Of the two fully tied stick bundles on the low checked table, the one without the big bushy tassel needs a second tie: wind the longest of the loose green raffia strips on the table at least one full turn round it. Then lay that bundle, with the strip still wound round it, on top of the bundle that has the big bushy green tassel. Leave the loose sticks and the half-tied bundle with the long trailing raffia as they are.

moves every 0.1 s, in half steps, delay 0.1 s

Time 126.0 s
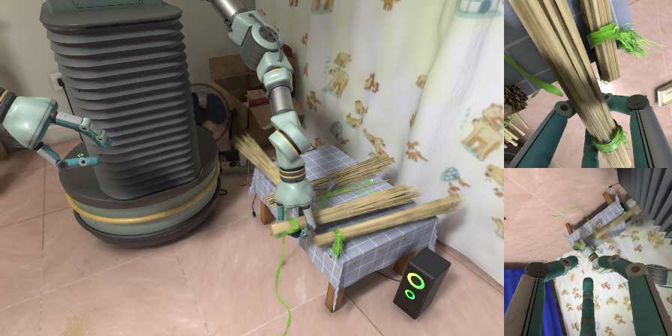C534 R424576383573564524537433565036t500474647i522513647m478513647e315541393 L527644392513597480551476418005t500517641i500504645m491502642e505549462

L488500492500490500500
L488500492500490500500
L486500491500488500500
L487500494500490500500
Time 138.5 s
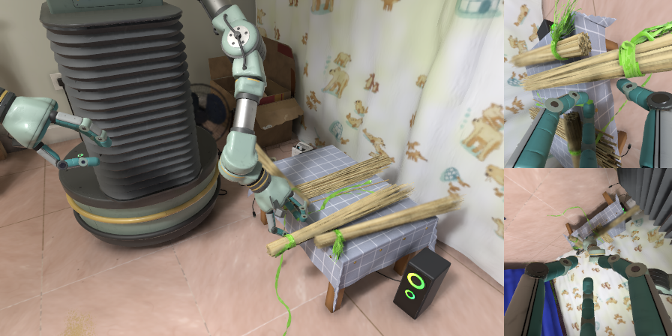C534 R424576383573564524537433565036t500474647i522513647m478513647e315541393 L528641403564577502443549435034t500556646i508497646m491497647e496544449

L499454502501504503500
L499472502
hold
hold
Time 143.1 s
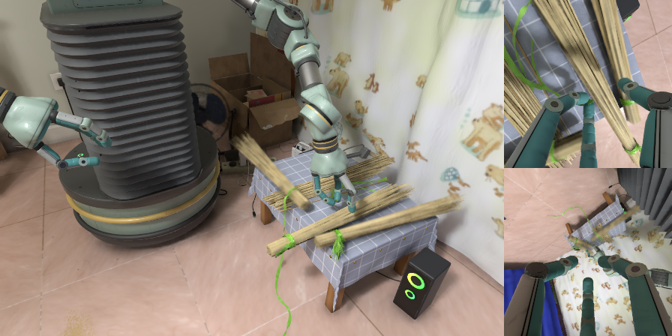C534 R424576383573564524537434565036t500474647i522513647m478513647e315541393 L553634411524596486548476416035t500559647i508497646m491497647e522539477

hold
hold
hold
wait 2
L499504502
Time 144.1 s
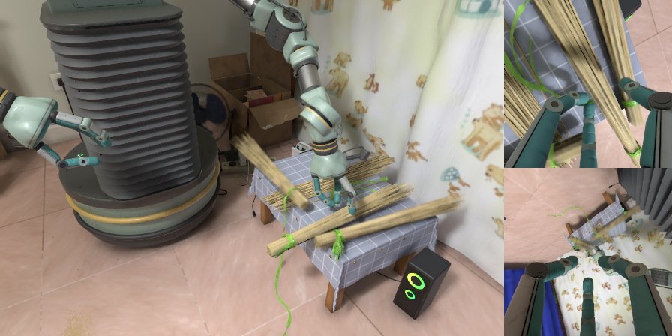C534 R424576383573564524537434565036t500474647i522513647m478513647e315541393 L553636411524596486548476416036t500560647i508497646m491497647e522540476

L500532500
L502528501
L499526502
L499518502
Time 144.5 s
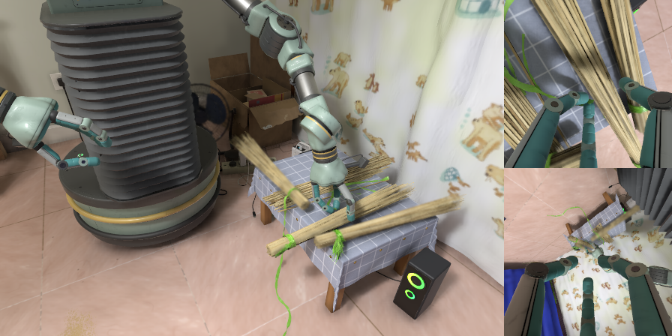C534 R424576383573564524537434565036t500474647i522513647m478513647e315541393 L553641411524596487548477415036t500560647i508497646m491497647e517544473

L497512501
hold
hold
hold
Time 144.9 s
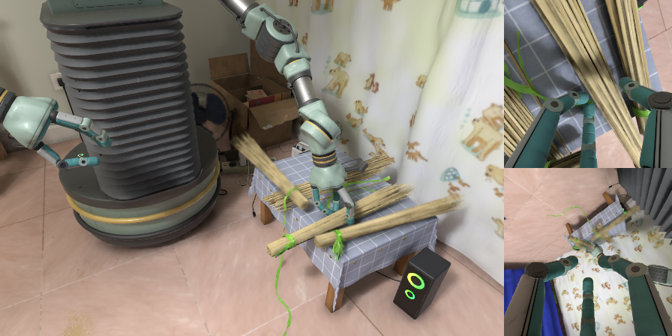C534 R424576383573564524537434565036t500474647i522513647m478513647e315541393 L553644411524596487548477415036t500560647i508497646m491497647e515546471

hold
Lt500482500
hold
Lt500480499
Lt500477497i493502496m507502496
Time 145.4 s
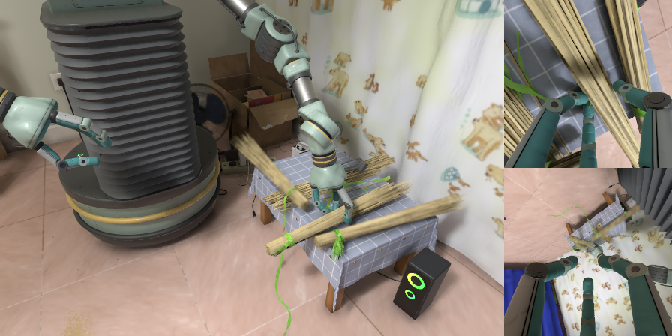C534 R424576383573564524537434565036t500474647i522513647m478513647e315541393 L553644411524596487548477415030t500549647i508496647m492496647e515546471

Lt500472495i489505494m511505493
Lt500469493i486508490m513508490
Lt500468491i484513488m516513488
Lt500469490i485517488m515517488
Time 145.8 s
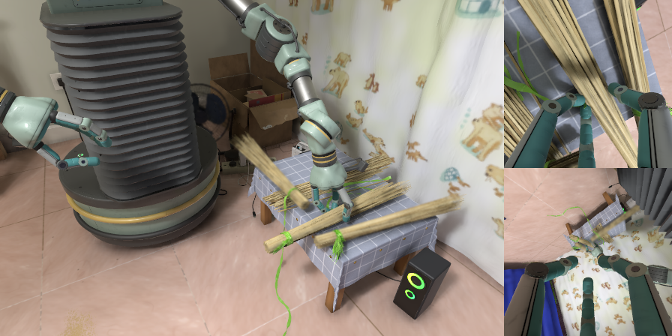C534 R424576383573564524537434565036t500474647i522513647m478513647e315541393 L553644411524596487548476415029t500542647i508491647m492491647e515546471

Lt500470489i487520488
hold
hold
L499494504
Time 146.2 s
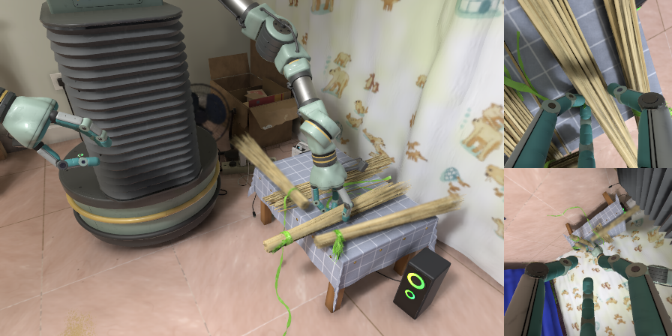C534 R424576383573564524537433565036t500474647i522513647m478513647e315541393 L553644411524596487548476415028t500542647i508491647m492491647e515546471

L499486502
L499474502
L501462498
L501450498
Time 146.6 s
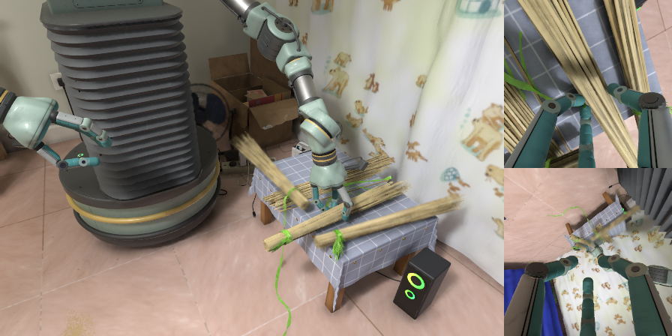C534 R424576383573564524537433565036t500474647i522513647m478513647e315541393 L553642411524596487548477415028t500541647i508491647m492491647e516545472

L500446500
L500450500
L500458500
hold
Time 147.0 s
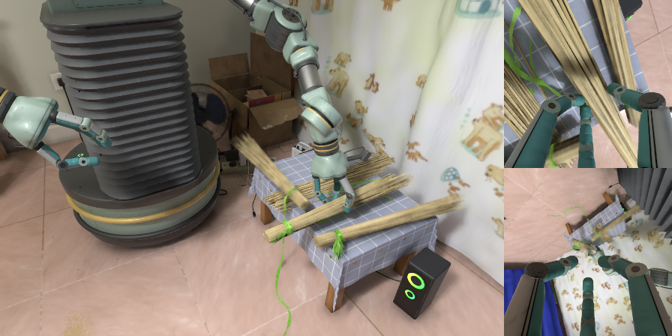C534 R424576383573564524537434565036t500474647i522513647m478513647e315541393 L553635411524596487548477415028t500541647i508491647m492491647e521540475

hold
L499492502
hold
hold
hold
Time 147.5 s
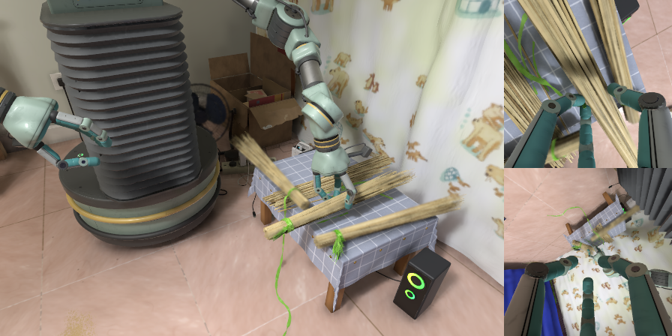C534 R424576383573564524537434565036t500474647i522513647m478513647e315541393 L553633411524596487548477415028t500541647i508491647m492491647e523539477

R508500507497498497500 L497484501
R517504512494496494500 L497470501
R528510522491492490500 L497452503
R537514527487490487500 L496438507
R549520535484488484500 L492422510
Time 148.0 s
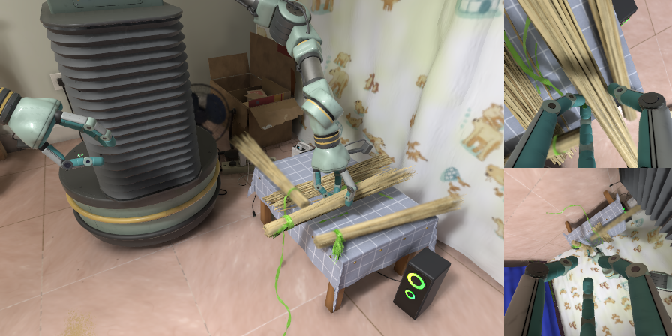C534 R426577384574563524534434567036t500474647i522513647m478513647e316542393 L553630411524596487548477415028t500541647i508491647m492491647e524536478

R557524542481486481500 L487406513498500499500
R564526547478486478500 L478392516
R566526548476484477500 L471380518
R569526546476484477500 L463374521498502499500
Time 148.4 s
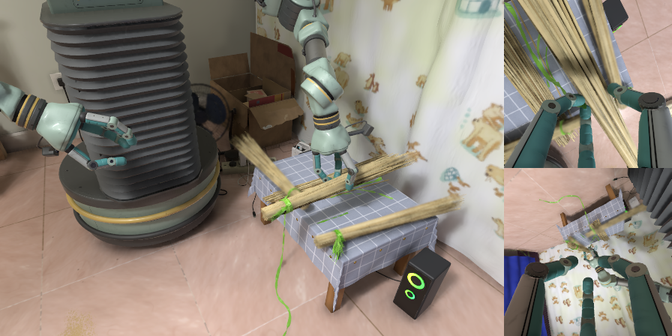C534 R435581390578558524523438575036t500474647i522513647m478513647e321549395 L551617413524596486548476416028t500541647i508491647m492491647e531528484

R569526546478484478500 L459372522498502499500
R569526546479484476500 L454374525
R567526546479484476500 L452374524498502499500
R567526546479484476500 L447376525498502499500
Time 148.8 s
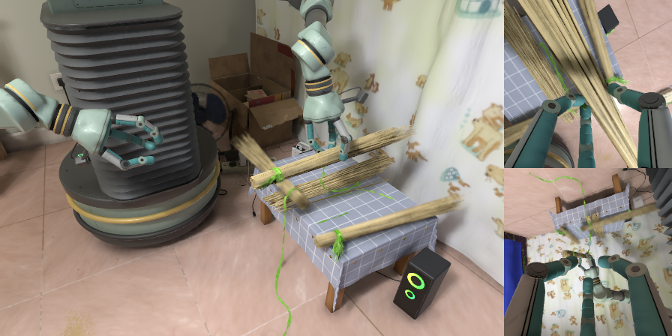C534 R446585398583551524508446584036t500474647i522513647m478513647e328556398 L545597416524596485547475415028t500541647i508491647m492491647e537517491

R567528546478484478500 L443378525496502499500
R567526546478484478500 L438382528
R567526546476484477500 L432384528498502499500
R566526548476486477500 L427388528
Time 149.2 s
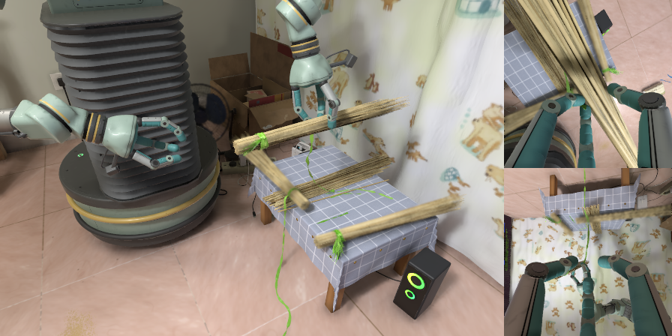C534 R457589405587543526494456590036t500474647i522513647m478513647e337563402 L537578420525595483546473415028t500541647i508491647m492491647e540508496

R567528546476486477500 L422392526
R567526546478486478500 L422400525
R568526544478484478500 L423408523500500500500
R567526546478484478500 L428420520
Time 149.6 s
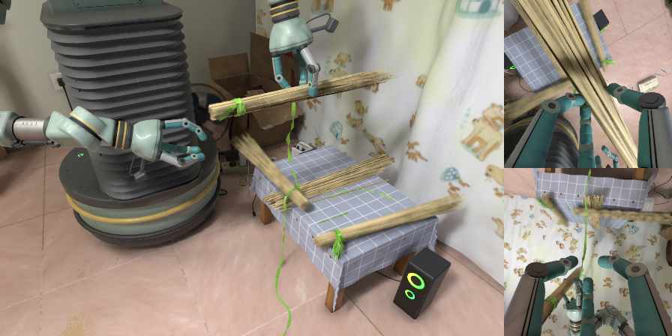C534 R468594412589535529482470594036t500474647i522513647m478513647e346569407 L525562424525595482545472415028t500541647i508491647m492491647e540499498

R567526546478484478500 L432430520
R567526546478484478500 L439440518
R567526546478484478500 L446446516
R561522539480486478500 L454456512
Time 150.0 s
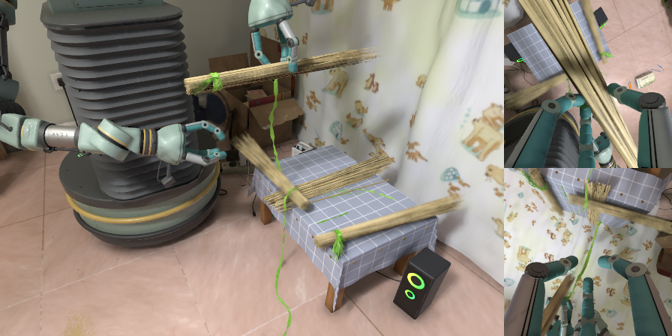C534 R479598420590528533470484594036t500474647i522513647m478513647e357573412 L514550427525595482545472415028t500541647i508491647m492491647e540493495

R552518534481488481500 L463462511
R538514525485490487500 L470470507
R527510520489494490500 L479478506
R515504511 L486486504
